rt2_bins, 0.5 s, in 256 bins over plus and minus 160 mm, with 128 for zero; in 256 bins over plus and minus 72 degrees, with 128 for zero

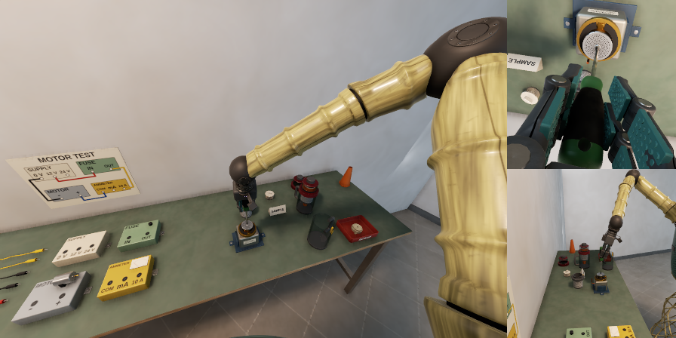R 634 -6 1115, 32 -2 -95, -3 100 -3, 31. Base. Camera 138 -6 1618, 83 -5 -55, -6 -100 0

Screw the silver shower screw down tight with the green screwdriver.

0 128 129 128 129 128 121 255 128 128 128
